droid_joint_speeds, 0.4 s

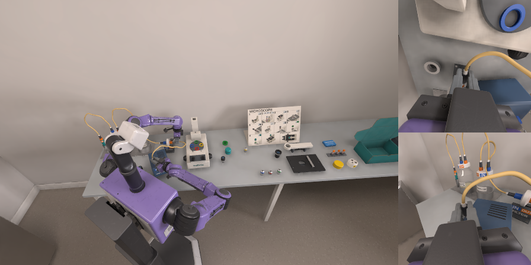R joints 55 14 91 106 -142 -13 23, 331 255 172, 4 99 -15, 100 -4 0, 14. L joints 112 23 34 67 -29 -80 -7, 603 276 101, -9 11 -99, -80 -60 0, 14. Torso joints 741. Base. Camera -154 -516 1185, 59 44 -68, 55 -83 -6

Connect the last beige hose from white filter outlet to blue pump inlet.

[0.00, -0.02, 0.00, -0.02, 0.00, 0.00, -0.01, 1.00, 0.00, 0.01, 0.00, 0.00, 0.00, 0.01, -0.01, 1.00, 0.000, 0.000, 0.000, 0.000]
